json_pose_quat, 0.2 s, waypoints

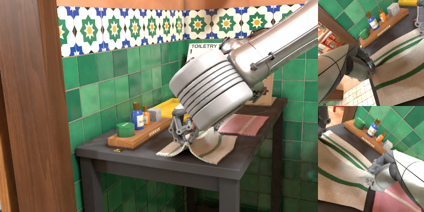R 488 -20 855, 1 0 -100, 100 2 1, 4, tips 18 43 131, 25 64 134, 7 63 134, -11 45 62. L 486 174 867, 0 0 -100, -100 -2 0, 1, tips 20 -55 130, 25 -73 135, 7 -72 134, -11 -46 60. Base. Camera 106 1058 1186, 46 -86 -22, -88 -47 -4
{"right": {"position": [0.488, -0.020, 0.855], "rotation": [0.003, 0.699, 0.715, 0.005], "gripper": 0.004, "thumb": [0.018, 0.043, 0.131], "index": [0.025, 0.064, 0.134], "middle": [0.007, 0.063, 0.134], "ring": [-0.011, 0.045, 0.062]}, "left": {"position": [0.486, 0.174, 0.867], "rotation": [0.000, 0.714, -0.701, -0.002], "gripper": 0.001, "thumb": [0.020, -0.055, 0.130], "index": [0.025, -0.073, 0.135], "middle": [0.007, -0.072, 0.134], "ring": [-0.011, -0.046, 0.060]}, "base": [0.000, 0.000, 0.000]}

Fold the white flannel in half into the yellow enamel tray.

{"right": {"position": [0.488, -0.019, 0.865], "rotation": [0.003, 0.699, 0.715, 0.004], "gripper": 0.000, "thumb": [0.021, 0.074, 0.115], "index": [0.022, 0.045, 0.127], "middle": [0.005, 0.046, 0.125], "ring": [-0.011, 0.046, 0.060]}, "left": {"gripper": 0.000, "thumb": [0.023, -0.081, 0.115], "index": [0.023, -0.053, 0.128], "middle": [0.006, -0.055, 0.127], "ring": [-0.011, -0.046, 0.061]}}
